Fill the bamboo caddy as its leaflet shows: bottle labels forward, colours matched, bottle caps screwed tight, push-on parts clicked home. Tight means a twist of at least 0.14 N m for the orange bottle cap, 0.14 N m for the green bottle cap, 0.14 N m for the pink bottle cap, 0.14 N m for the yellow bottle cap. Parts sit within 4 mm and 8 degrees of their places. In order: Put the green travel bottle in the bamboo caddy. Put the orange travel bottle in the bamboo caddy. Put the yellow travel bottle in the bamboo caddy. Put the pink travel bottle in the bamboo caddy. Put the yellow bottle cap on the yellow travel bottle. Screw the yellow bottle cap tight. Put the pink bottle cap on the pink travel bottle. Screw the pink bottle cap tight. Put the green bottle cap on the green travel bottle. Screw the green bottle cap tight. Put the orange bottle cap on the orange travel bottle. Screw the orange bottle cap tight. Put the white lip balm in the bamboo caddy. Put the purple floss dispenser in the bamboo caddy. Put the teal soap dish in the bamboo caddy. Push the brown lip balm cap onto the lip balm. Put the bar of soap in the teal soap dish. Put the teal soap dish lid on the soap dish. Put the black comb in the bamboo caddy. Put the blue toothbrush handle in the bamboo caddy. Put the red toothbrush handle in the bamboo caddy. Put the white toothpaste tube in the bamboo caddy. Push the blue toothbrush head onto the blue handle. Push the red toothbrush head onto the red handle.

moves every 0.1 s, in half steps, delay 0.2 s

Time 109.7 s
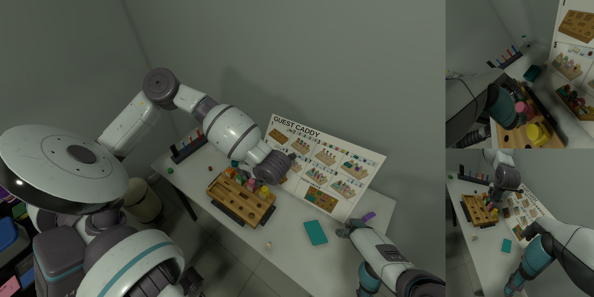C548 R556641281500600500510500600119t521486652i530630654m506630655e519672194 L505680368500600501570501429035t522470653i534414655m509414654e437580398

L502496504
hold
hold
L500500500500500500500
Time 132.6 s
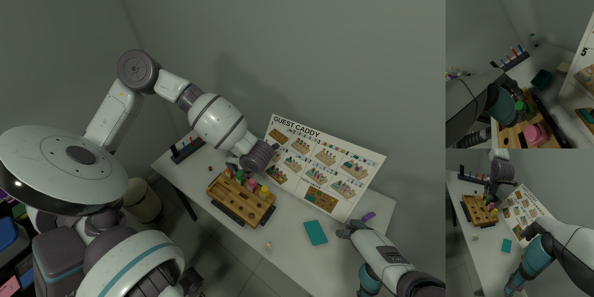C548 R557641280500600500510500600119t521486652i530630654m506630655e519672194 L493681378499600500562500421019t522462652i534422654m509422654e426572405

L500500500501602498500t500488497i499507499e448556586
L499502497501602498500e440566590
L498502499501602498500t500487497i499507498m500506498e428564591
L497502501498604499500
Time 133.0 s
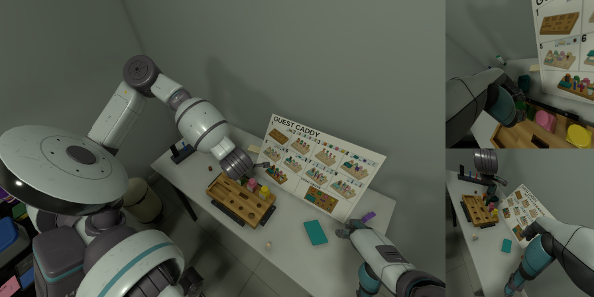C548 R556641280500600501510499600119t521486652i530630654m506630655e519672194 L493681378499600501496501400019t522462653i534423655m509423654e416585423

L497502501498604499500e403522567
L497502501498604499500
L497502501498604499500e393528561
L499502502497600498500
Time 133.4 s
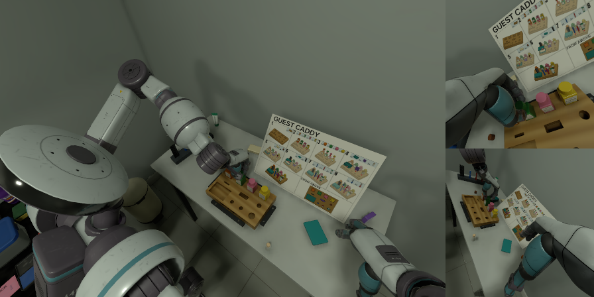C548 R556641281500600501510499600119t521486652i530630654m506630655e519672194 L493681378498600501431500428018t522462653i534423654m509423654e399591437

L499502502497594498500e408530545
L499502502497588498500
L499500502497578498500
L501500503496570499500
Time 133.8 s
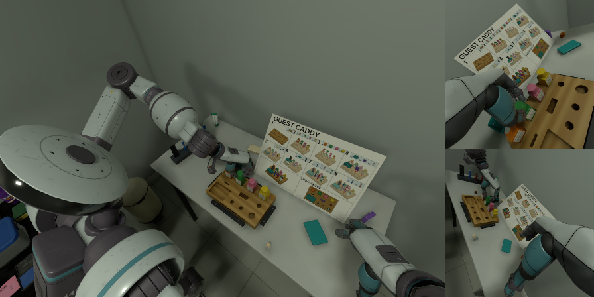C548 R556641281500600500510500600119t521486652i530630654m506630655e519672194 L493681378499600502401499487018t522462653i534423654m509423654e381597446

L501502503497566501500e474522514
L502500501497564501500
L502500501497564501500e494564520
L501500503497564501500e504594522
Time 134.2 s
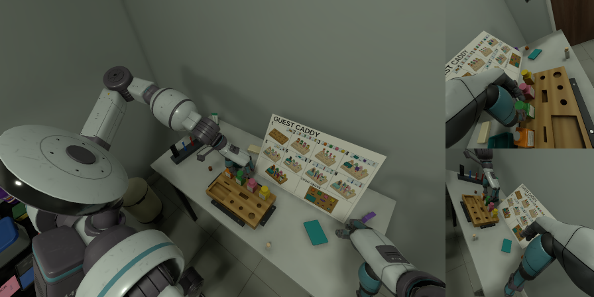C548 R556641281500600500510500600119t521486652i530630654m506630655e519672194 L493681378500600501406499534018t522462653i534423654m509423654e376602449

L501502503497566501500
L502502501499570502500
L503500499499576502500
L503502499499584502500e562562490
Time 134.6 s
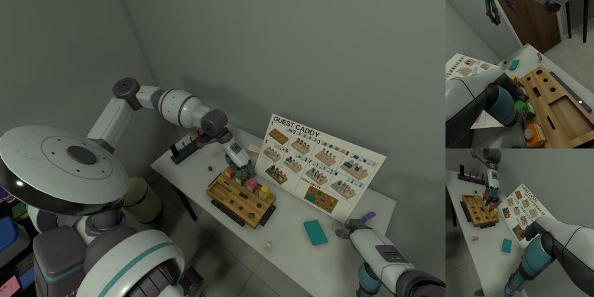C548 R556641281500600500510500600119t521486652i530630654m506630655e519672194 L493681378500600501431499573018t522462653i534423654m509423654e378619452

L502502501499592502500
L503500499501600503500e591538472
L503502499501604503500
L504500498501604503500e604512456
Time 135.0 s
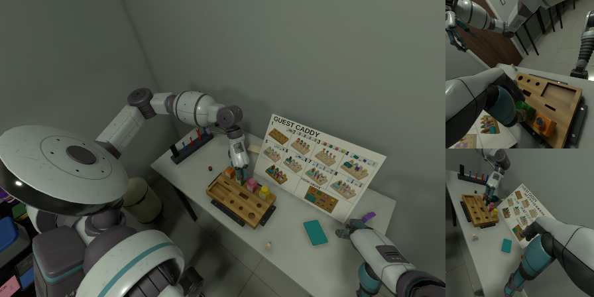C548 R556641281500600500510500600119t521486652i530630654m506630655e519672194 L493681378501600500488500599018t522462653i534423654m509423654e392631449

L502502497502604504500e600486451
L501500498503604502500e598476447
L501500498503600502500e585476448
L502500497503582502500e566460455
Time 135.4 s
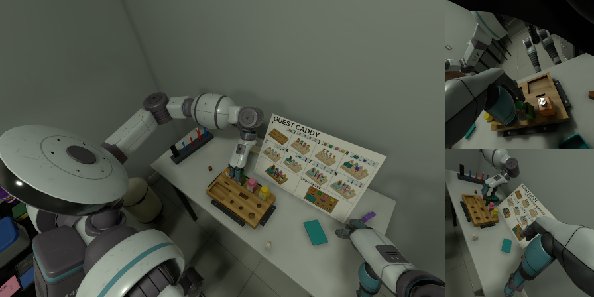C548 R557641281500600500510500600119t521486652i530630654m506630655e519672194 L493681378501600499557500582018t521462653i534423654m509423654e411631440

L501500498503562502500e546438463
L501500498503534502500
hold
Lt499491497i500504499m499504498
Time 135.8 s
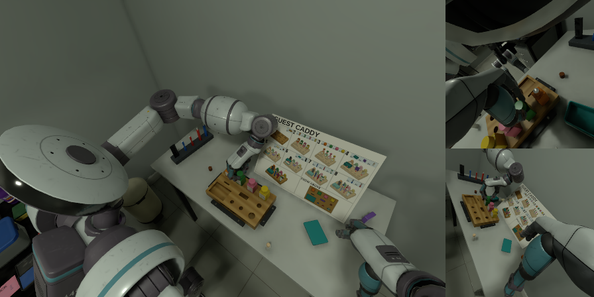C548 R556641281500600500510500600119t521486652i530630654m506630655e519672194 L493681378500600500587500549018t521462653i534423654m509423654e420623434

L499500502
Lt500493498i500503499m500503499
L500498500t500498500i499501500m501501500
L500496500t501500500i499500500m501500500
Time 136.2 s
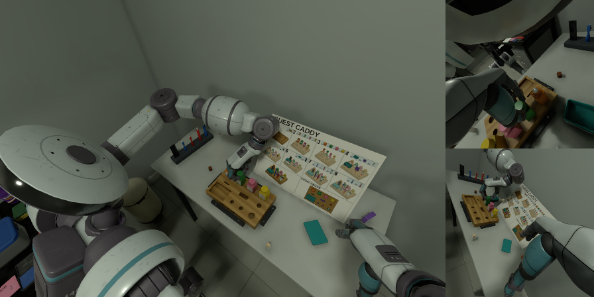C548 R556641281500600500510500600119t521486652i530630654m506630655e519672194 L493681378499600500587500548019t521462653i534423654m509423654e421623433

Li500499500m500499500
L500498500t501500500i500499500
Lt500501500i500499500m500499500
L500498500500498500500t500503500i500497500m500497500
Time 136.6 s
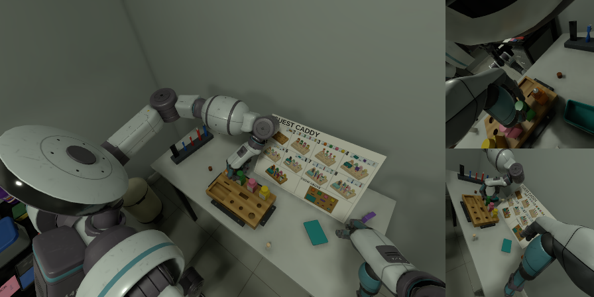C548 R556641281500600500510500600119t521486652i530630654m506630655e519672194 L493681378499600500587500548022t522464653i534422655m509421654e421623433

L500494500500480500500t499507500i500492500m500492500e488488507
L500490500500458500500i500493500m500493500
L500490500500430500500t500503500m500496500e450494532
L497498501498410499500e430502545
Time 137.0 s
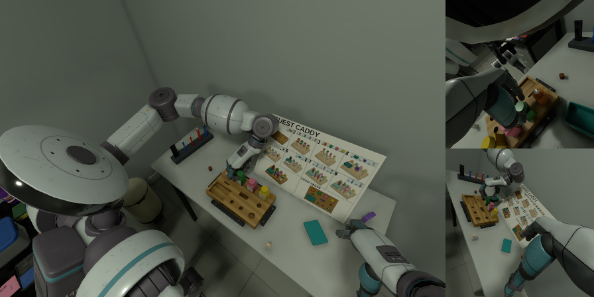C548 R557641281500600500510500600119t521486652i530630654m506630655e519672194 L493680378499600501580500560035t521470653i534415655m509414654e418621435

L498500503498400499500e412492550
L499500502497398498500
L500498500497396498500e398482545
L498500499497396498500e398470538
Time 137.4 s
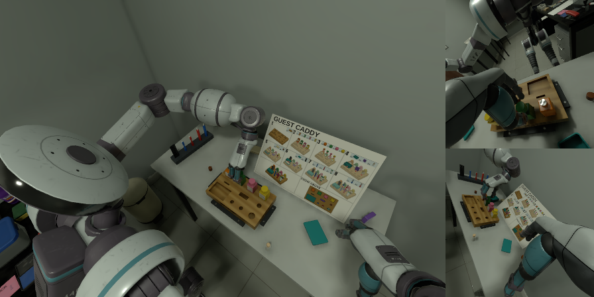C548 R556641281500600500510500600119t521486652i530630654m506630655e519672194 L493680378499600502526499597036t521470653i534414655m509414654e403620443

L497498501497396498500e401448526
L498498499498400496500
L497500498498410496500e427420502
L499498497498420496500
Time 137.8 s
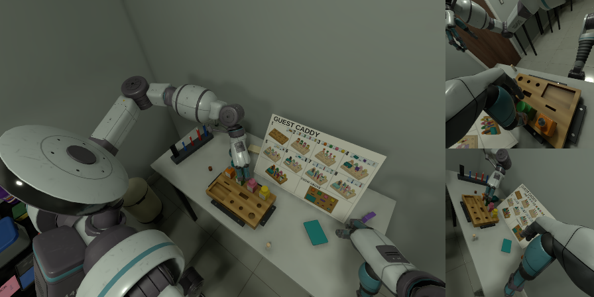C548 R556641281500600500510500600119t521486652i530630654m506630655e519673194 L493680378498600501455498589036t521470653i534414655m509414654e385610448

L499498497498428496500e464388471
L498502499499440497500
L498498499499448497500
L499500497501452498500
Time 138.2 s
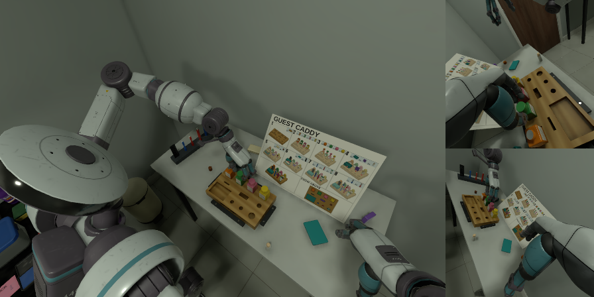C548 R556641281500600500510500600119t521486652i530630654m506630655e519672194 L493680378499600500417499556036t521470653i534414655m509414654e378589443

L498500499500454500500e509418451
L498500496500454500500e505460474
L498502499500452500500e503500499
L500502500501452498500e504526515
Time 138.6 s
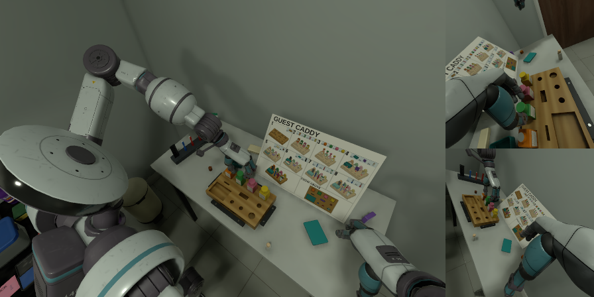C548 R557641280500600500510500600119t521486652i530630654m506630655e519672194 L493680378499600500403499525036t521470653i534414655m509414654e379573435

L502500501501452498500e507548526
L500500500503440499500e518564531
L500500500502424501500e543546512
L501502498502410501500
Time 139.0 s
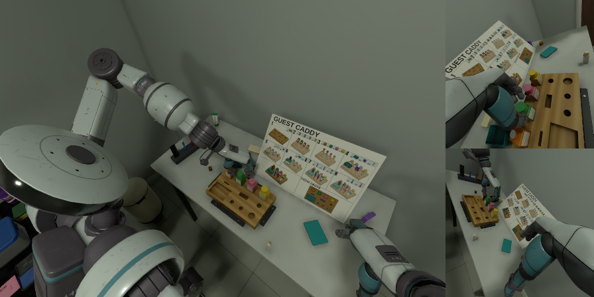C548 R556641281500600500510500600119t521486652i530630654m506630655e519672194 L493680378499600499401499488036t521470653i534414655m509414654e381582439

L502500497503402499500e590472452
L501502496504398501500
L501498498503398502500e605516457
L500498500503398502500e602556477
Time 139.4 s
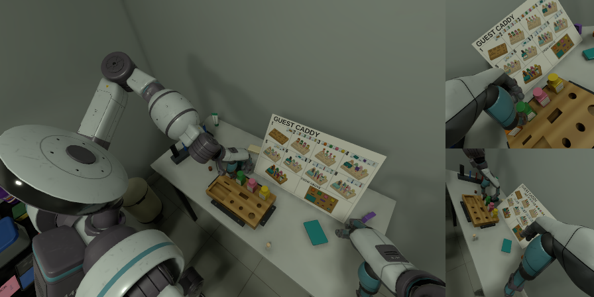C548 R556641281500600500510500600119t521486652i530630654m506630655e519672194 L493680378500600499430499429036t521470653i534414655m509414654e396581433

L499504502502398504500
L500504500502398504500e593516447
L501500496502398504500e579492439
L501498496502398504500
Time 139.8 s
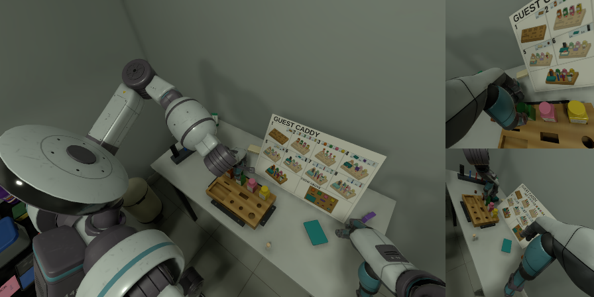C548 R556641281500600500510500600119t521486652i530630654m506630655e519672194 L493680379501600499494499400036t521470653i534414655m509414654e414589427

L499498497499398504500e555498453
L500502500499410504500e542446429
L501500498499436504500e529394399
L501496496501456503500e518378382
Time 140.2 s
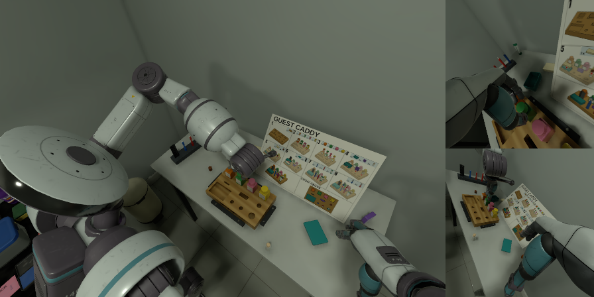C548 R557641281500600500510500600119t521486652i530630654m506630655e519672194 L493680379501600500560500420036t521470653i534414655m509414654e425585416

L498496496500470500500e512410402
L500496500500484500500
hold
hold
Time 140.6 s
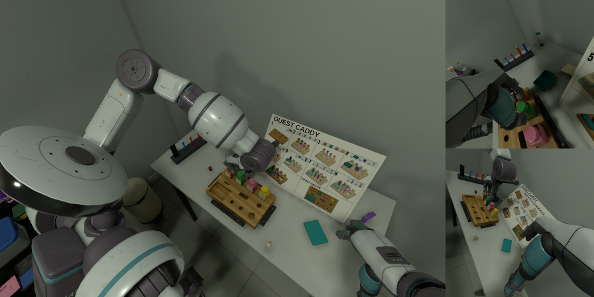C548 R556641280500600500510500600119t521486652i530630654m506630655e519672194 L493679378501600501577500436036t521470653i534414655m509414654e427567398

hold
L498504499t500497500i500503500m500503500e502496494
L500510500t500493500i500507500m500506500e504500493
L500512500t500490500i500509500m500509500e505502496
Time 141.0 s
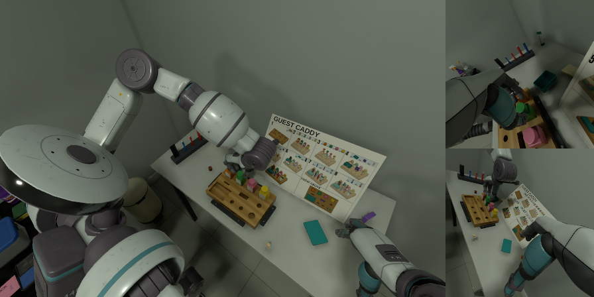C548 R556641281500600500510500600119t521486652i530630654m506630655e519672194 L493679378500600500577500436035t521470653i534414655m509414654e427567398

L501508503t500494500i500506500m500505500e503504499
Lt500497500i500506500m500505500e501500498
L499502502499502502500t501498499i499501499m500501499
L500502500499520502500t501491497i499503498m499503498e495516526
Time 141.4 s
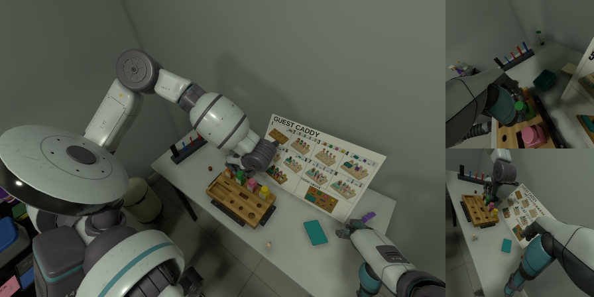C548 R557641281500600500510500600119t521486652i530630654m506630655e519672194 L493681379500600501577500436021t521464653i534422655m509421655e428567397

L500504500500542500500t501485496i499505498m499505498e487538556
L500502500500568500500m500506498e474560586
L497502501500590500500i499507499e461564594
L497502501501600498500i499507498m500507497e452558591
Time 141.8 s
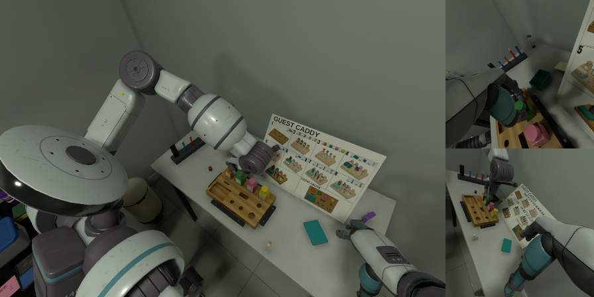C548 R557641280500600500510500600119t521486652i530630654m506630655e519672194 L493681378499600500557501418019t522461653i534423654m509422654e425574407

L498502499499602497500e441556588
L501504498499604497500i499506498e431558589
L499502502499604497500e421560587
L499502502499604497500
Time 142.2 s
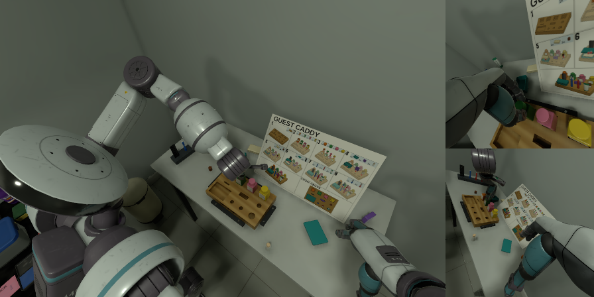C548 R556641280500600501510499600119t521486652i530630654m506630655e519672194 L493681378499600500489500401018t522462653i534424654m509422654e415586425

L497502501498602499500e404528566
L497502501498602499500
L499502502498602499500e395530557
L499502504497600498500
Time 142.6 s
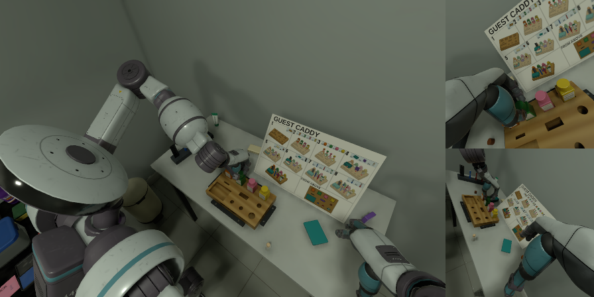C548 R556641281500600501510499600119t521486652i530630654m506630655e519672194 L493682378498600501426499433018t522462653i534424654m509422654e397593439

L499502504497594498500e414530539
L501502503497584498500
L501502503497574498500t499486496m500505498
L501502503497568498500e467520514
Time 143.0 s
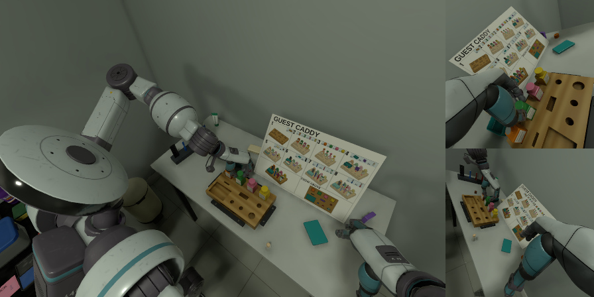C548 R556641281500600500510500600119t521486652i530630654m506630655e519672194 L493682378498600502400498492018t522462653i534424654m509422653e380598446

L501500503497566498500
L501500503498564499500
L503500502497562501500e499586523
L503502502497564501500
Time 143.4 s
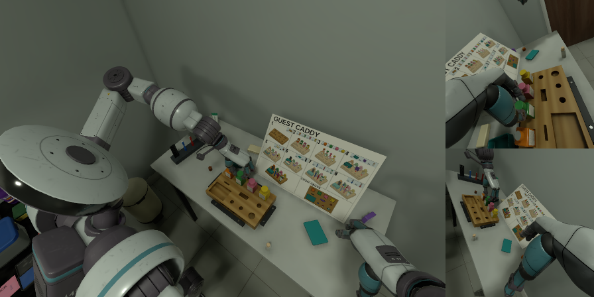C548 R556641281500600500510500600119t521486652i530630654m506630655e519672194 L493682378500600501408499539018t522462653i534424654m509422654e376603449

L501504503497568501500
L502500501499572502500
L501502498499578502500e551568495
L503502499499588502500
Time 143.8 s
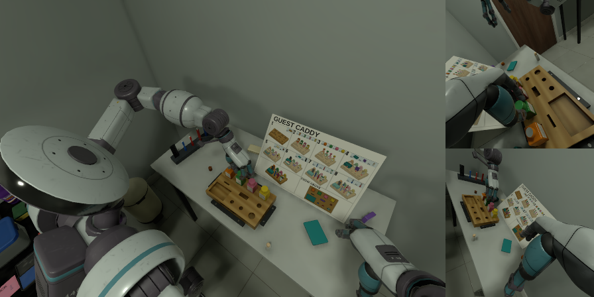C548 R556641281500600500510500600119t521486652i530630654m506630655e520672194 L493682379500600501435500576018t522462653i534424654m509422654e379621452

L502500501499596502500e582548478
L503502499501602503500
L504500498501604503500e607520458
L504502498501604503500e606506453
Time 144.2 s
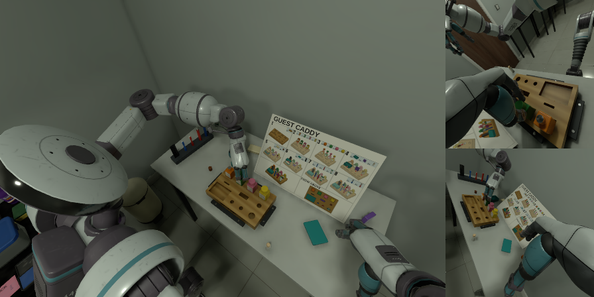C548 R556641281500600500510500600119t521486652i530630654m506630655e519672194 L493682379501600500495500600018t521461653i534424654m509421654e394632449

L501500498503602502500e598482450
L501500498503602502500e596478446
L501500498503594502500e578470451
L502500497503576502500e559450458
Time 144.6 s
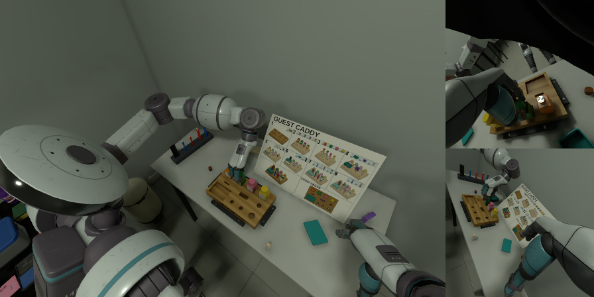C548 R557641281500600500510500600119t521486652i530630654m506630655e519672194 L493682379501600499555500583018t521461653i534424654m509421654e408633442

L501500498503552502500e538438468
hold
hold
hold
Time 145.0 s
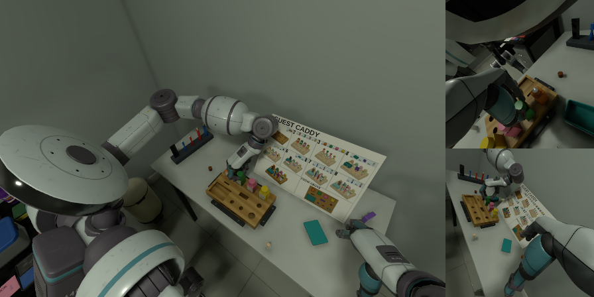C548 R557641280500600500510500600119t521486652i530630654m506630655e519672194 L493682378500600500588501548018t521461653i534424654m509421654e421623433

L500498500t500490497i499505499m500505499
L500496500t500496499i500502500m500502500
Lt500501500i500500499m500500499
Li500500499m500500499
